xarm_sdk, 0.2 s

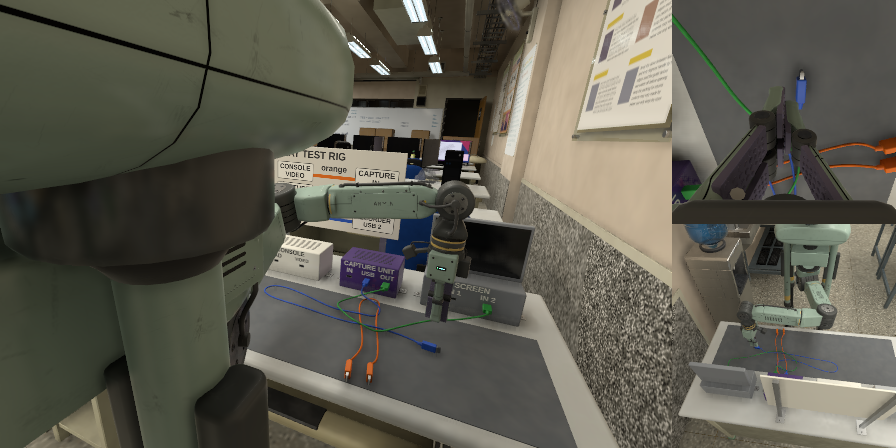R 624 -255 79, 0 0 -100, -99 11 0, 0. Base. Camera 8 -247 435, 90 33 -28, 36 -93 5
arm.set_servo_cartesian([624.5, -255.4, 78.6, -179.8, 0.0, -96.0])
arm.set_gripper_position(0)
base.move(0.0, 0.0, 0.0)

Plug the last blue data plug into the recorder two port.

arm.set_servo_cartesian([624.6, -254.0, 76.6, -179.9, 0.1, -96.0])
base.move(0.0, -0.1, 0.0)
